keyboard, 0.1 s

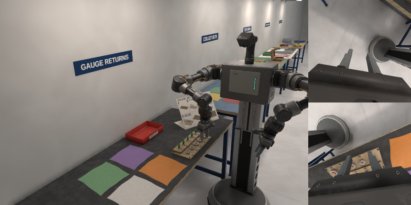R 320 812 1440, 0 100 0, -74 0 -68, 48. L 571 772 1152, -32 94 11, 33 0 94, 42. Base. Camera 985, -2 34 94, 100 5 0

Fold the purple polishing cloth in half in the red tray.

R> a1 w1 L> a1 B 2 0 0.0
